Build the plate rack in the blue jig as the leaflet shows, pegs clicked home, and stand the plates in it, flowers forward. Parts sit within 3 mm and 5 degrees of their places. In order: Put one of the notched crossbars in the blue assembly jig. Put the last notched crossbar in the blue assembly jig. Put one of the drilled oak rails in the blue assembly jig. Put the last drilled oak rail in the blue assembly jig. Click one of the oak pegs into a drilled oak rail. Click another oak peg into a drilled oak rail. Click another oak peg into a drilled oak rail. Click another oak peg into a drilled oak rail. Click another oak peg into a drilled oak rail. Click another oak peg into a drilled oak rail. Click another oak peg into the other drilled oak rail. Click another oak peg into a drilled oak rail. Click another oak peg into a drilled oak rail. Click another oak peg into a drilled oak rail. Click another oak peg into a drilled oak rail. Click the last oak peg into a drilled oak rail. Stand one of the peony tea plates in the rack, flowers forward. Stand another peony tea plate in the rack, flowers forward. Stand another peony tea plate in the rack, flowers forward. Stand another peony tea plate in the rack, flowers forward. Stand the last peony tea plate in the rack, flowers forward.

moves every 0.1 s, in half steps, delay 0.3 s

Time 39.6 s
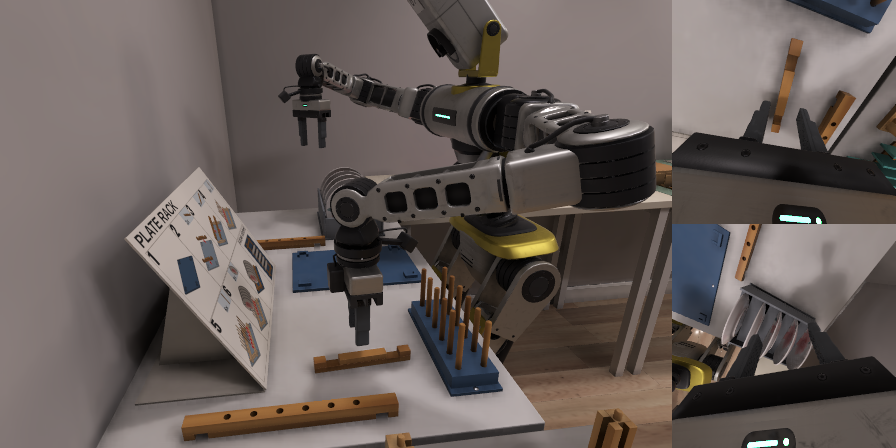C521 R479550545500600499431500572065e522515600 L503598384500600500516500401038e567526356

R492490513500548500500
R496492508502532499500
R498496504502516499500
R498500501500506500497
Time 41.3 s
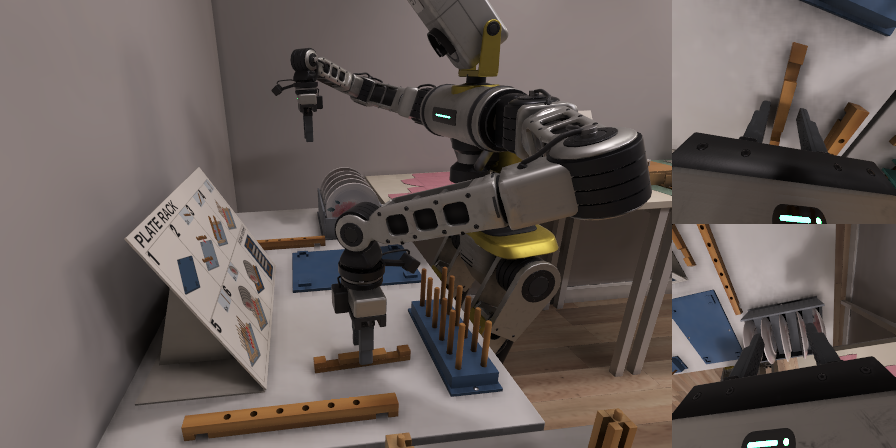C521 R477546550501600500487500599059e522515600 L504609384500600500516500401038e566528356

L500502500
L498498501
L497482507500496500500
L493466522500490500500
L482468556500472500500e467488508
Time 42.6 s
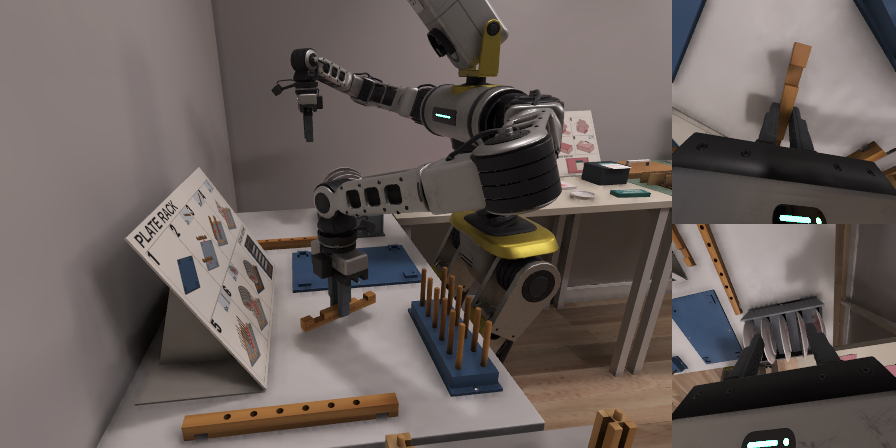C521 R477546550501600500487500599059e522515600 L496604409500600500556500417015e545529365

L465488605500444500500
L464488604500446500500
L464488604501446502500
L465488603501446502500
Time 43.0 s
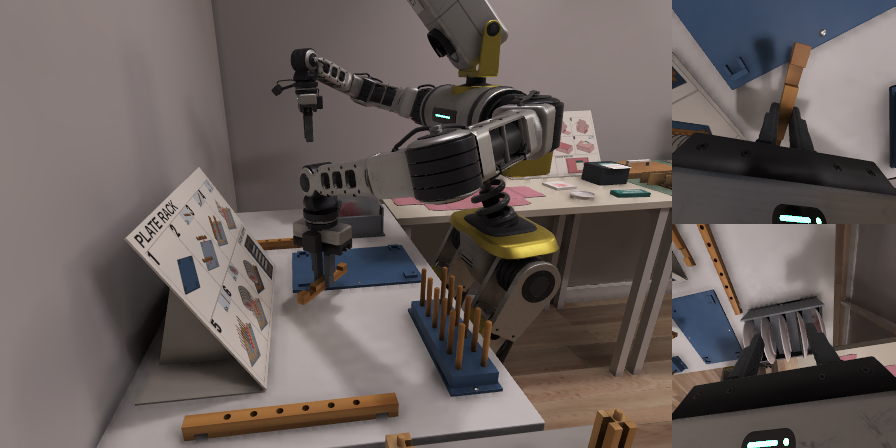C521 R477546550501600500487500599059e522515600 L487602435500600500587500450015e528530378

L466490597500450500500
L474492576500460500500
L484494552501472502500
L491496526
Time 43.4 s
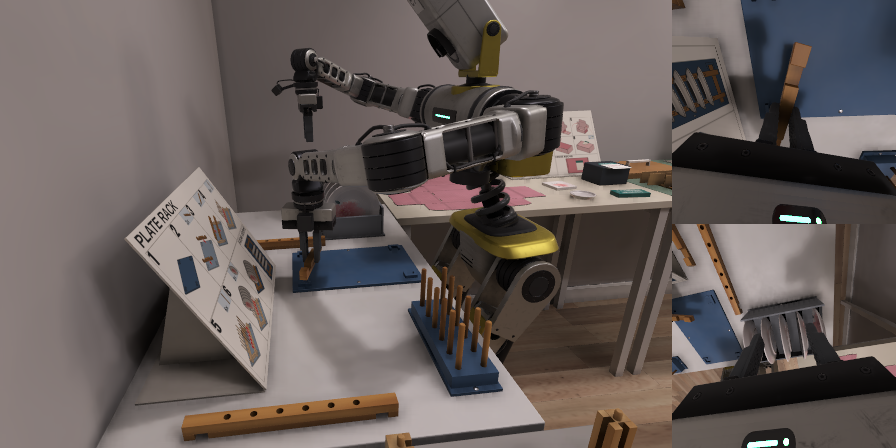C521 R476546550500600500487500599059e522515600 L480599457500600500599500488015e516532396

hold
L499500498500500500500
hold
hold
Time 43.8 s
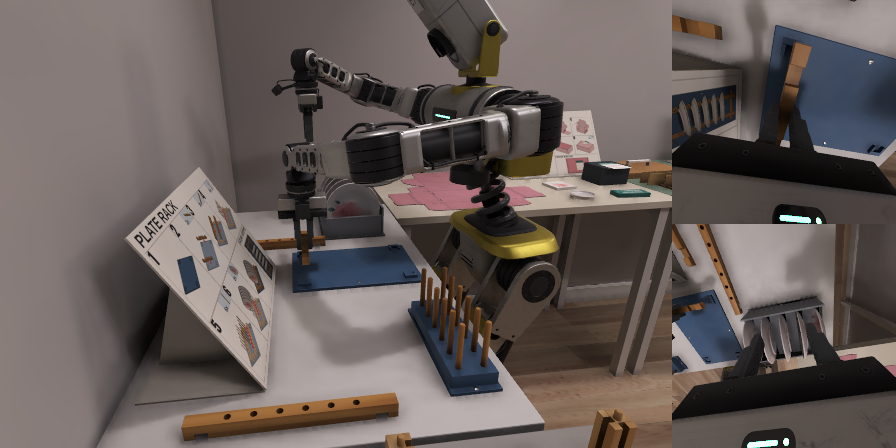C521 R477546550500600500486500599059e522515600 L476598469500600500600500510015e511532408

L500500500
L499512498
L494532494
L494544494
L497540495
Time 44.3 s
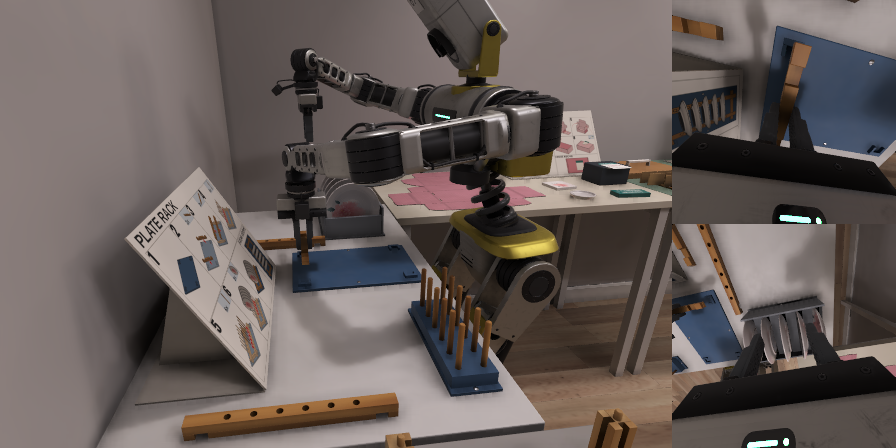C521 R477546550501600500487500599059e522515600 L476598469500600500600500510015e511532408

L499532498503500501500
L499528498
L500520500
L500508500
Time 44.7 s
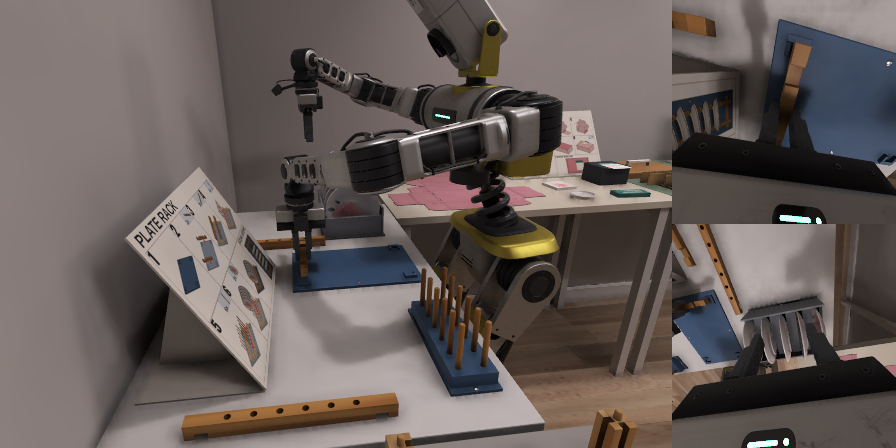C521 R476546550501600500487500599059e522515600 L475606468500600500600500510015e512536408

hold
hold
R488514482497500499500 L500500500500500500517
R475532459493500500495 L500496500
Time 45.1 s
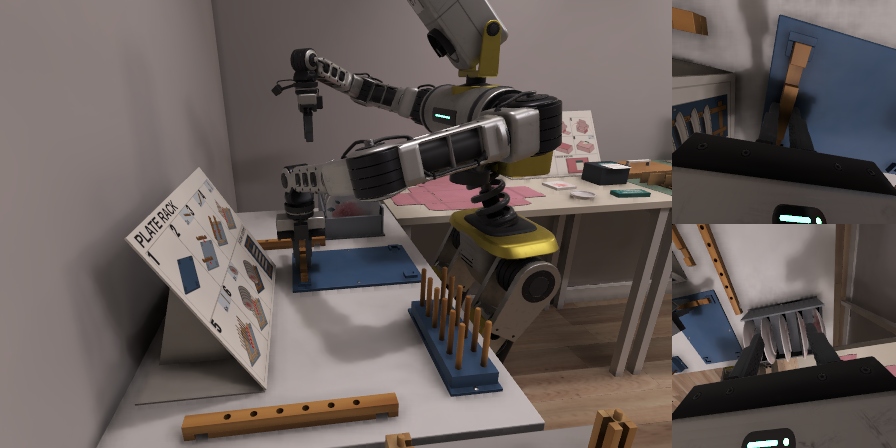C521 R477546550501600500487500599059e522515600 L474610468500600501600500510015e512538408

R463548441492500498500 L501474497500498500500
R455554429490500499497e454502464 L505448489500494500503
R452558424488500501500e454502461 L515436458500478500500
R450558422488500501496e452512457 L527436429500460500504e524456424
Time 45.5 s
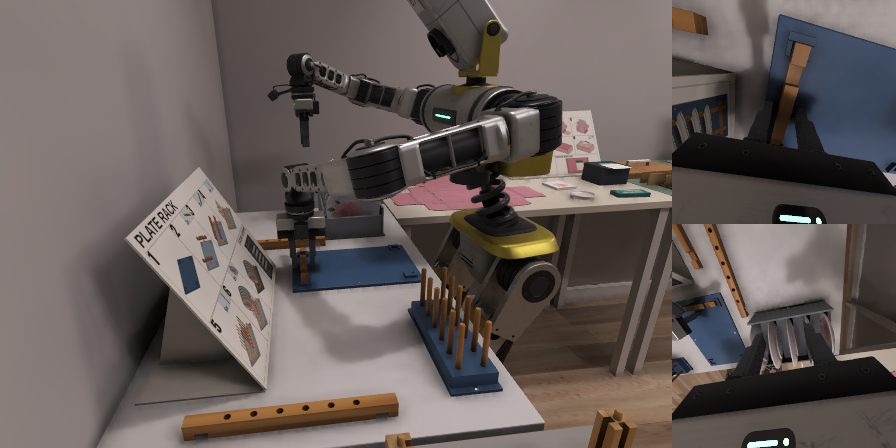C521 R473551544501600497487503599054e520515598 L475609468500600501600500510032e512538408

R450558422487500499500e450518451 L533436413500452500500e537460412
R450560422487500499497 L536438411499450498503e544462415
R450560422487500499500 L536438411499450498500
R450560422487500499496 L535436412499450498503
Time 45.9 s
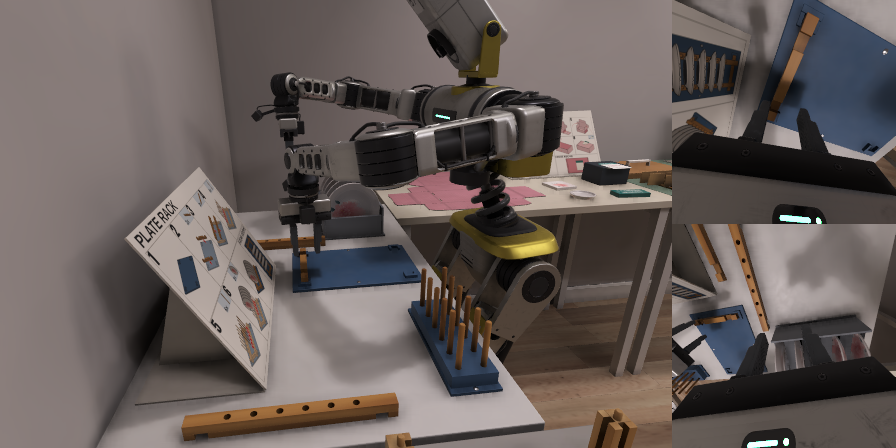C521 R463563528502599489486511598047e509517590 L478596458499600501595501530039e515531398

R450558422488500501500 L535436412501450497500
R450558422488500501497 L536438411501448497504
R449558424487500499500 L535438409499450498500
R449558424487500499496 L535438409499450498503
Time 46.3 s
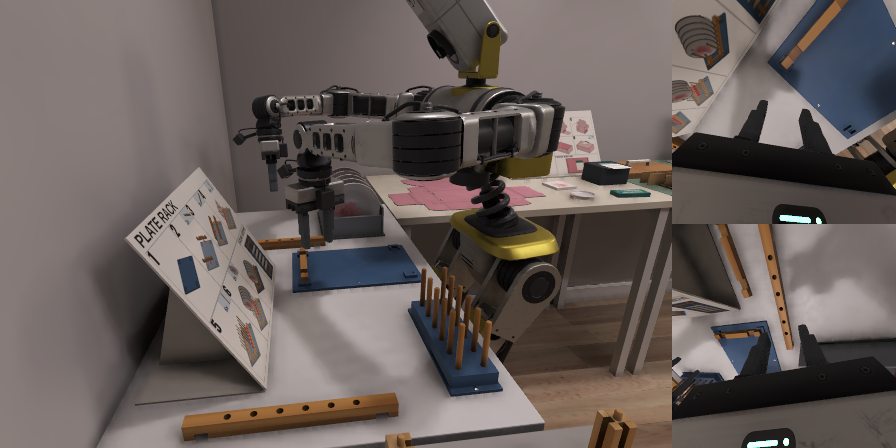C521 R452576511504598480487520597040e499522578 L486582439499600500578500562045e525524381

R450558425488500501500 L535436412500450500500
R454554427488500501500 L535436412500450500503
R465542444491500501500 L536438411499450498500
R475528463494500502500 L535438412499450498504e572482471
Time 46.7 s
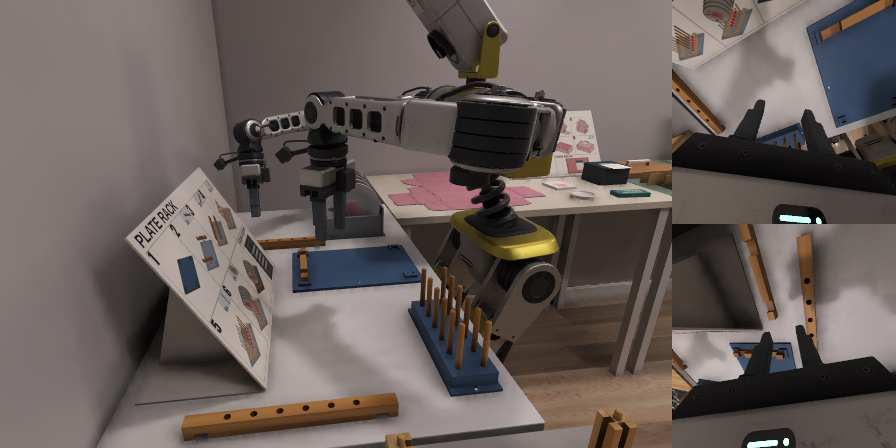C521 R441589495505596472487529595033e492530562 L494568419500600501550500587052e541519367

R486512483 L533438413499452498500
R496504493 L534440417499454498500
L526454434499464498500
L518468454499476498500
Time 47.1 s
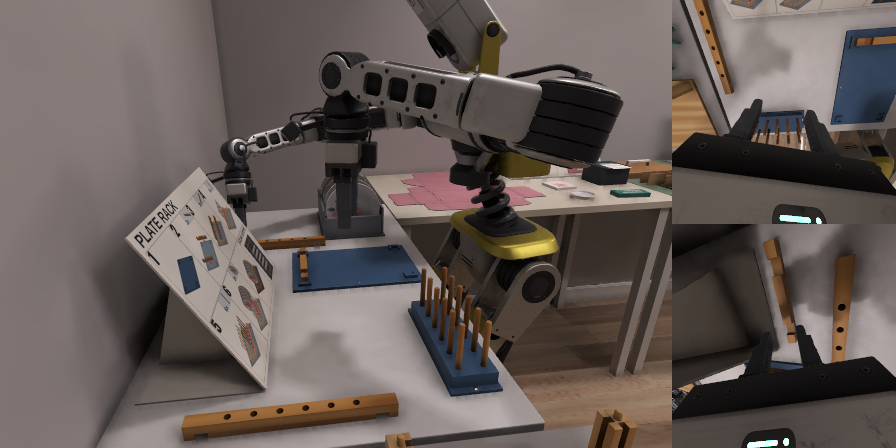C521 R435597485505594467487534593033e489536547 L501555400499600500515500599059e557515359

L509484477499488498500
hold
hold
hold
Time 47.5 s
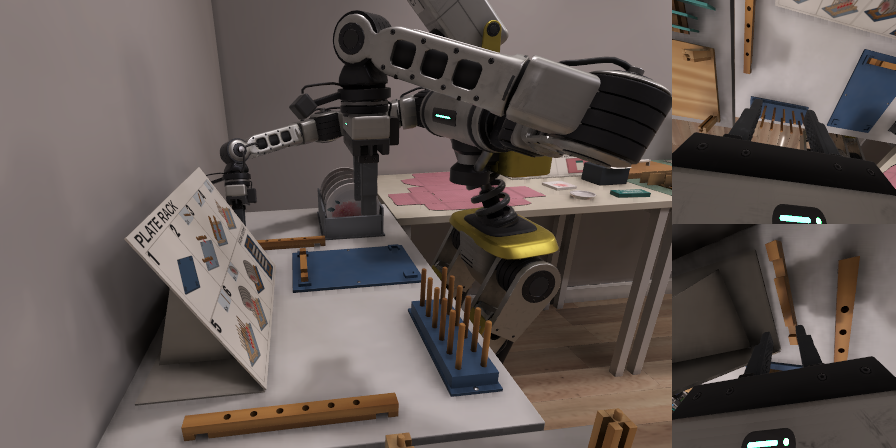C521 R435597484504594466487534593033e489536546 L506546388500600500491500600059e567514357

hold
R498520501
R497540499499500498500
R499550496
R499548491
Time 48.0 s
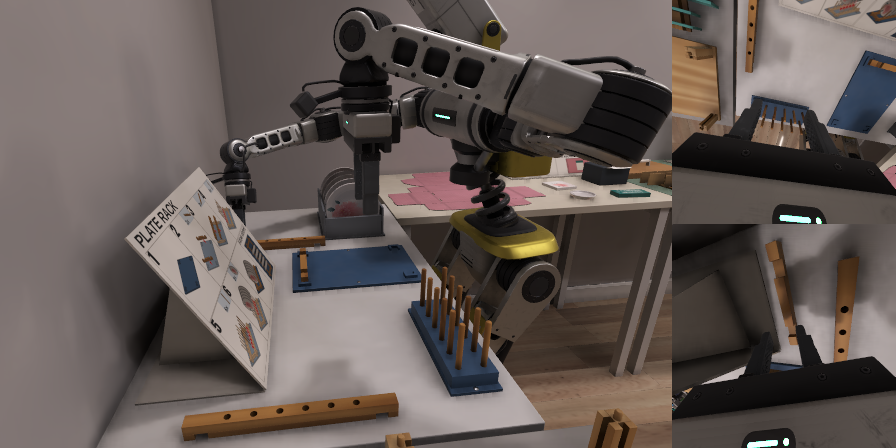C521 R435597484504594466487534593033e489536546 L506546387500600500490500600059e567514357

R501542490
R502532492500500500467
R501516494
hold
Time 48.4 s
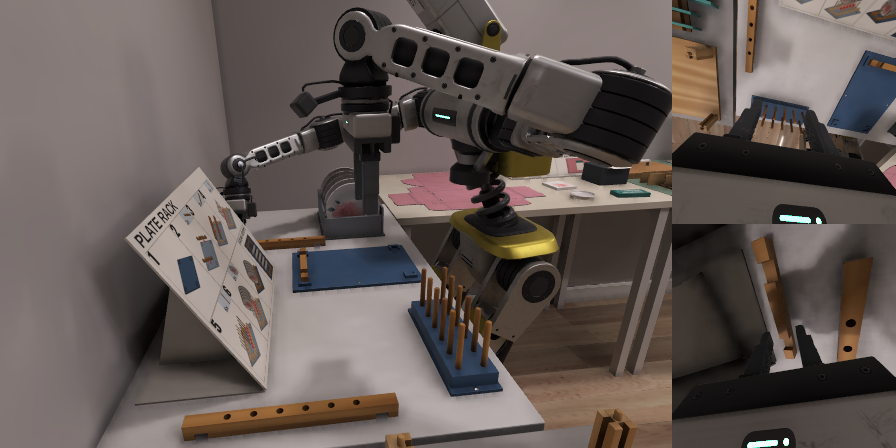C521 R434607483505594466487534593033e490541542 L506546388501600500490500600059e567514357

hold
R500498500
R501476502
R507446503501498502500
R529426512501494502500
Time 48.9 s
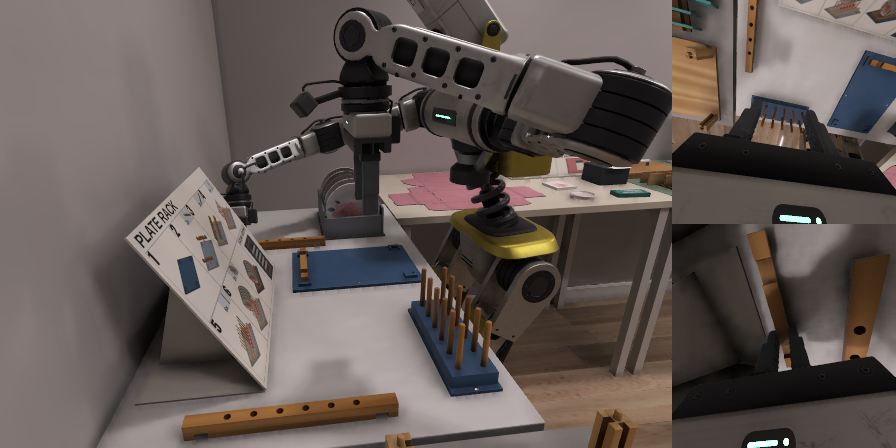C521 R434610482505594466487535593015e490543540 L506546388500600500490500600059e567514357

R557422524503488501500
R577430532503484501500
R593442534504480499500 L500500500
R602458526504480499500
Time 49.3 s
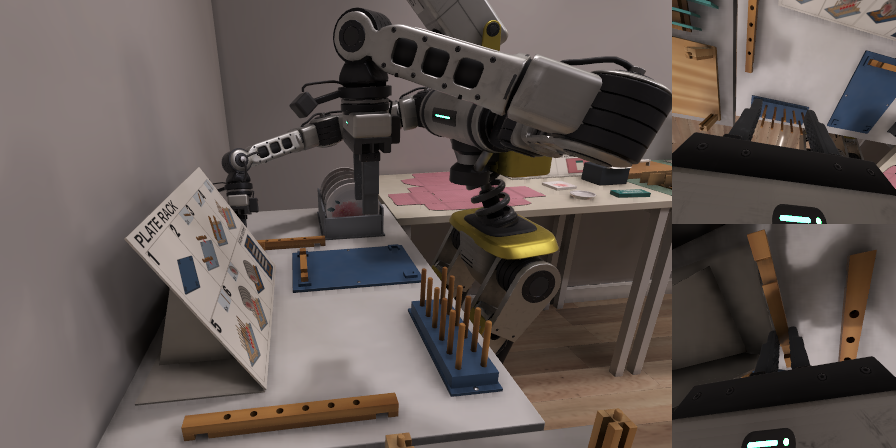C521 R437601483505594467485534593015e490538547 L506546387501600500490500600059e567514357

R606472518504476499500e519474557
R598486509507464500500
R589498500511452502500
R594508493511444505500
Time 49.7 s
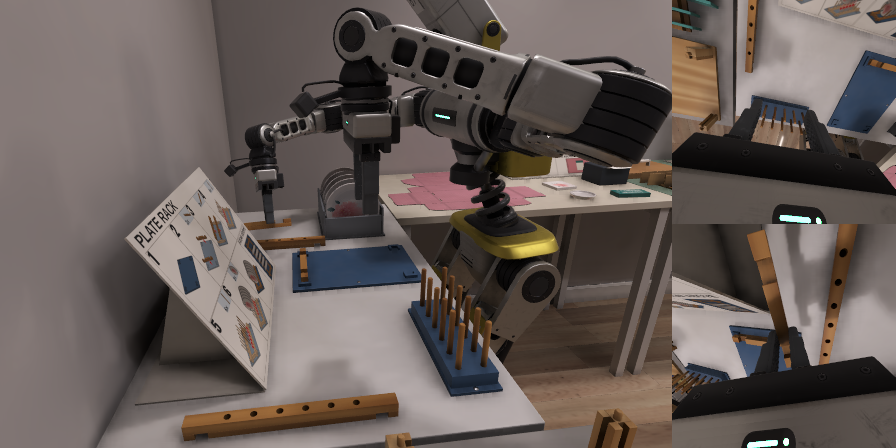C521 R456588489508595470473531591015e493531564 L506546387501600500490500600059e567514357

R603514489510442508500
R608516485510444508500
R609516482510446508500
R607516484508444509500
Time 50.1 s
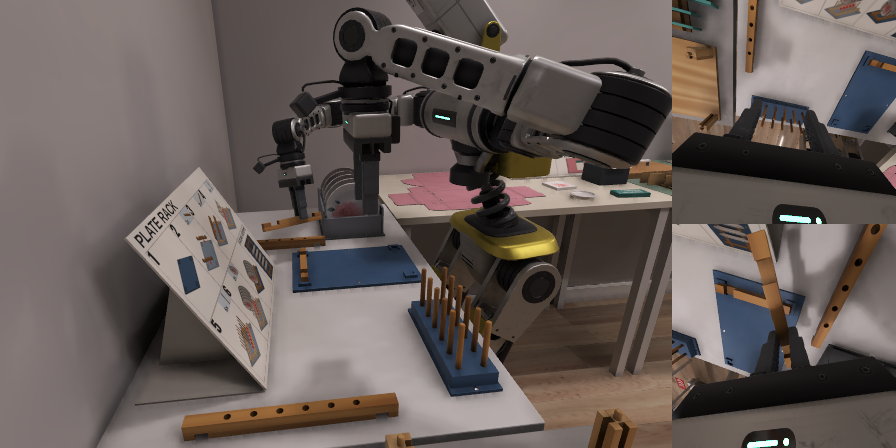C521 R476587490513597480444524579015e494528568 L506546387501600500490500600059e567515357

R608516485507444510500
R609516482505444511500
R608516481502446511500
R604516483502446511500e485502423
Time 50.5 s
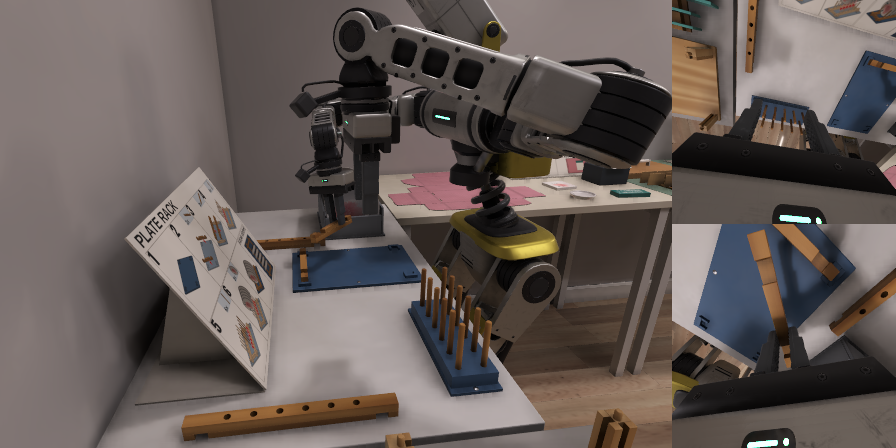C521 R499591487512599493415514551015e492528563 L506546387501600500490500600059e567515357

R598514485502448511500e490504410
R578512486501460509500e495506421
R554508490499474506500e501506441
R527504494498486501500
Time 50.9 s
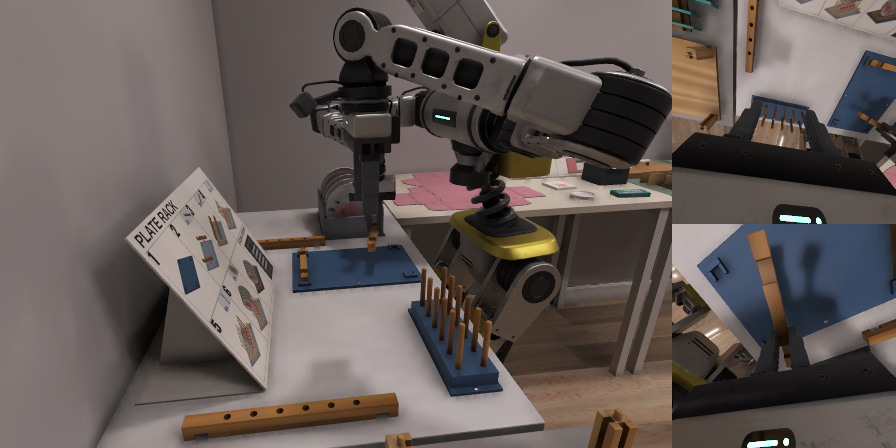C521 R522594483505600499401505512015e489529548 L506546387501600500490500600059e567515357

hold
R500500500
hold
R500504500
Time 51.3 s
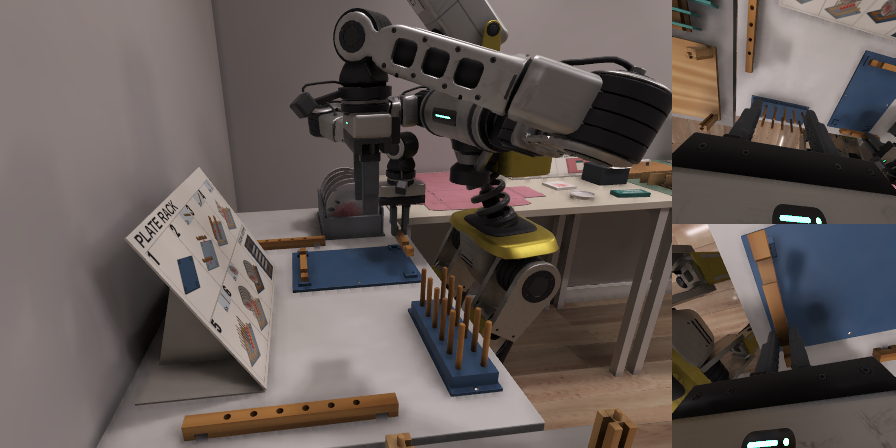C521 R534596481500600500400500490015e488530535 L506546387501600500490500600059e567514357

R500524500501500504500
R501544502500500507500
R500546500
R500538500499500503500
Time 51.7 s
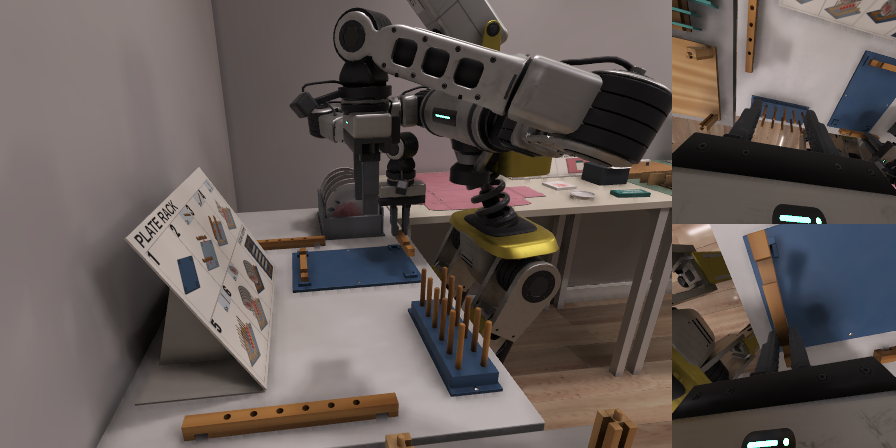C521 R535596481500600500401500490015e488531536 L506546387501600500490500600059e567514357

R500530500
R502524499
R500514500
hold
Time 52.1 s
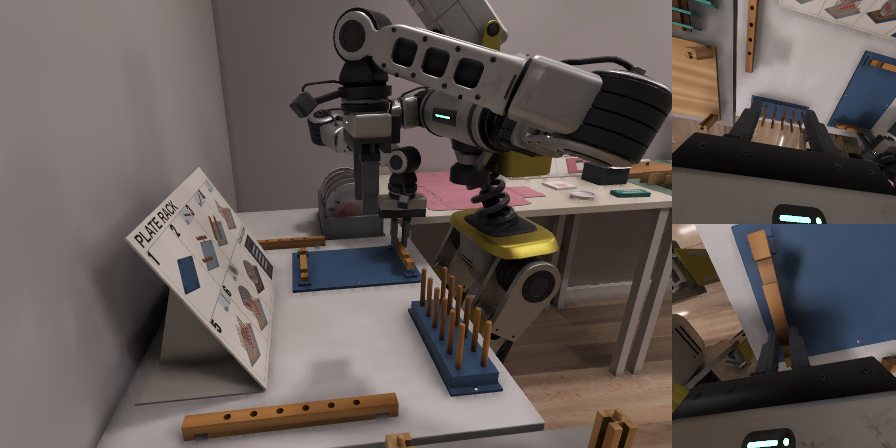C521 R535605481497600500401497490015e489536534 L506546387501600500490500600059e567514357

hold
R500500500500500500517
hold
R500500500
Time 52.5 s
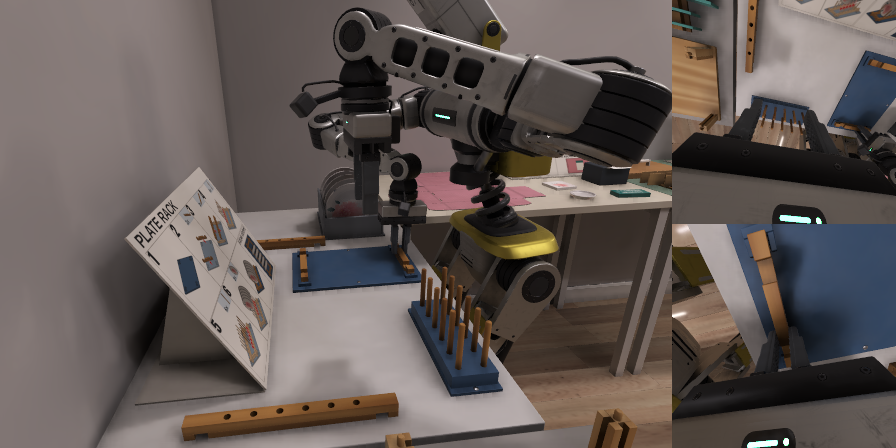C521 R535608481497600500401497490015e489538533 L506546387500600500490500600059e567514357

hold
R498486501
R497462502
R474456508500514500500
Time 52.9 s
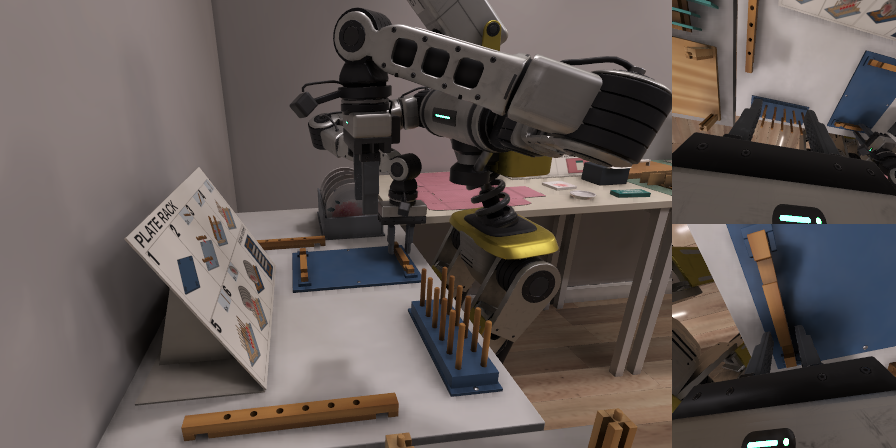C521 R535608481497600500401497490032e489538533 L506546387501600500490500600059e567514357

R436474519500536500500
R405490527500552500503
R395496530499556498500
R395496530499556498504e512484576
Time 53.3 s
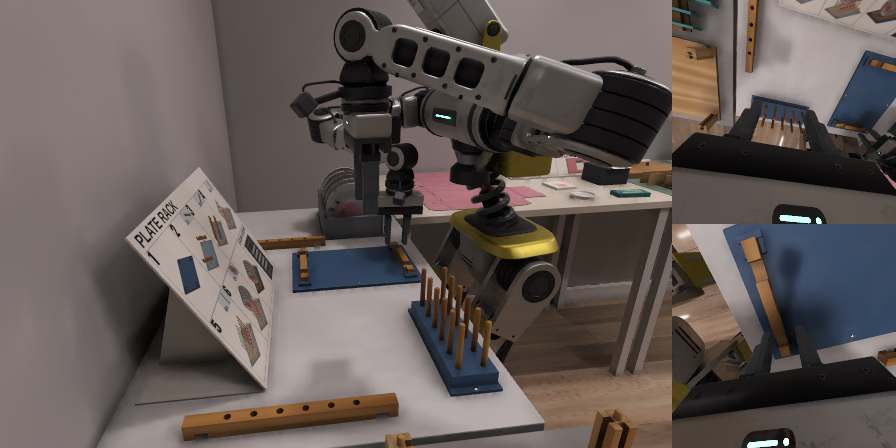C521 R533602482496600500400496494032e489534536 L506546387500600500490500600059e567514357

R395496530499558498500e514482563
R395496530500558500500
R395496530500556500500
R394494528500556500503
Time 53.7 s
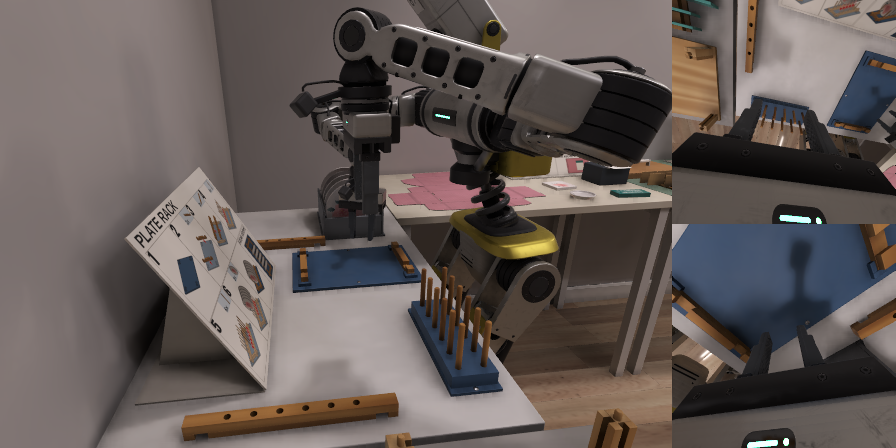C521 R509601489498600501408498538036e490531554 L506546387500600500490500600059e567514357

R394496528499556498500
R395496530499556498500
R395496530500556500500
R395496530500556500500
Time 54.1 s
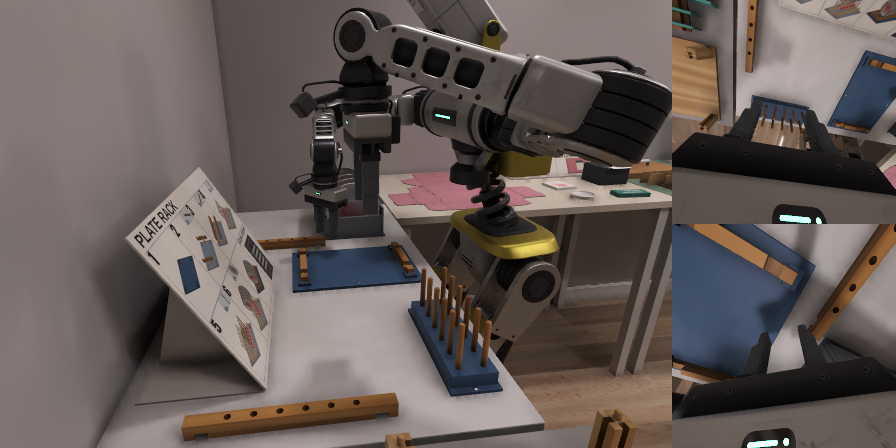C521 R486600495499600501432499573039e493529564 L506546387501600500490500600059e567514357

R396496529498556501500
R411496526499548503503
R435496517499536503500
R461498510498520501500
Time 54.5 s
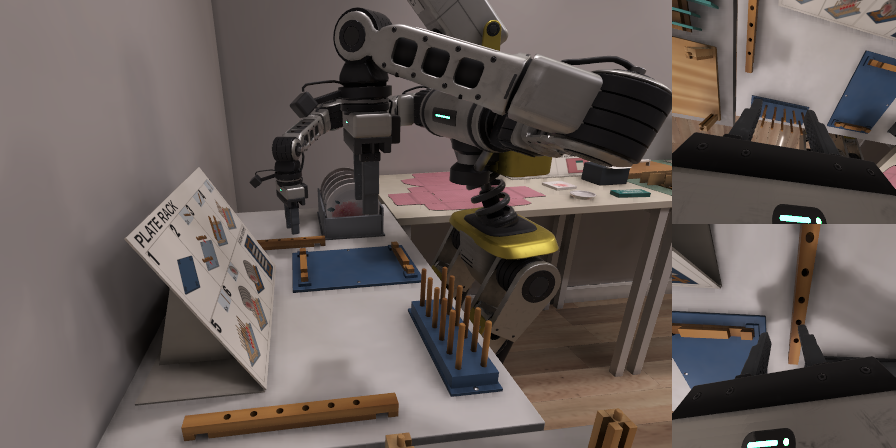C521 R463599501501600500468500595039e493530565 L506546387500600500490500600059e567514357

R483500504500508500500
hold
hold
hold
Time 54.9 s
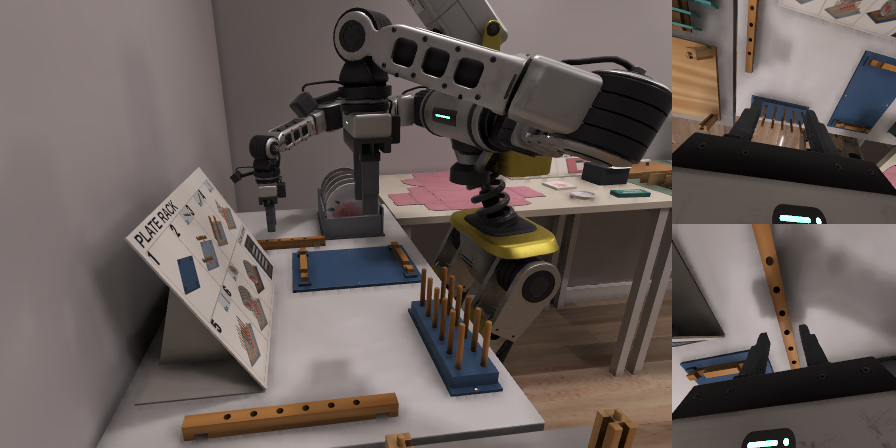C521 R451598505501600499490501599042e492530562 L506546387500600500490500600059e567514357

hold
hold
R500520500
R500540500
R501550502
